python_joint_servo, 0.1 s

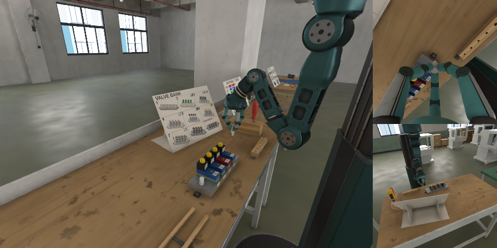R joints 30 -2 146 15 -106 166, 327 -112 151, -1 0 -100, -99 13 1, 10, tips 0 -13 152, 11 7 152, -12 7 153. Torso joints 750. Base. Camera 259 717 493, 31 -87 -38, -94 -34 1
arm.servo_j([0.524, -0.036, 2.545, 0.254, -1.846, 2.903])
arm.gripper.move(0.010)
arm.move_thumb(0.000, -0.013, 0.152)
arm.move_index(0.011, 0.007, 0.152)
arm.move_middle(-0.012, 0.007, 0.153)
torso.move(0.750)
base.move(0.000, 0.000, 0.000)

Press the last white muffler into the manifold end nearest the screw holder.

arm.servo_j([0.376, -0.150, 2.491, 0.237, -1.680, 2.886])
arm.gripper.move(0.000)
arm.move_thumb(0.000, -0.004, 0.148)
arm.move_index(0.002, 0.001, 0.146)
arm.move_middle(0.000, -0.001, 0.146)
